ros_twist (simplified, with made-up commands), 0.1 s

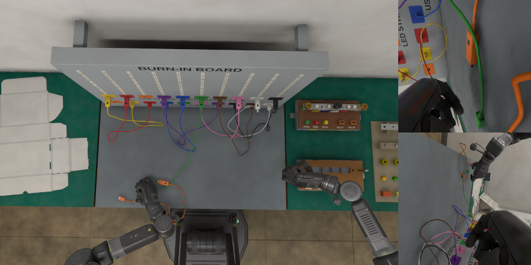R 410 -294 163, 73 34 -59, -43 90 0, 16, tips 17 25 106, 17 69 108, 7 44 74, -10 40 66, -21 39 60. L 300 308 25, 13 80 -59, -99 16 0, 17, tips 16 -24 107, 17 -69 107, 6 -43 75, -10 -40 66, -22 -39 60. Base. Camera 383 61 1275, 13 -1 -99, 1 -100 1

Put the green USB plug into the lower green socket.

right_twist: {linear: {x: 0.000, y: 0.000, z: 0.000}, angular: {x: 0.00, y: 0.00, z: 0.00}}
right_gripper: {position: 0.016}
right_thumb: {thumb_x: 0.000, thumb_y: 0.000, thumb_z: 0.000}
right_index: {index_x: 0.000, index_y: 0.000, index_z: 0.000}
right_middle: {middle_x: 0.000, middle_y: 0.000, middle_z: 0.000}
right_ring: {ring_x: 0.000, ring_y: 0.000, ring_z: 0.000}
right_little: {little_x: 0.000, little_y: 0.000, little_z: 0.000}
left_twist: {linear: {x: 0.000, y: 0.000, z: 0.000}, angular: {x: 0.00, y: 0.00, z: 0.00}}
left_gripper: {position: 0.017}
left_thumb: {thumb_x: 0.000, thumb_y: 0.000, thumb_z: 0.000}
left_index: {index_x: 0.000, index_y: 0.000, index_z: 0.000}
left_middle: {middle_x: 0.000, middle_y: 0.000, middle_z: 0.000}
left_ring: {ring_x: 0.000, ring_y: 0.000, ring_z: 0.000}
left_little: {little_x: 0.000, little_y: 0.000, little_z: 0.000}
cmd_vel: {linear: {x: 0.000, y: 0.000}, angular: {z: 0.00}}
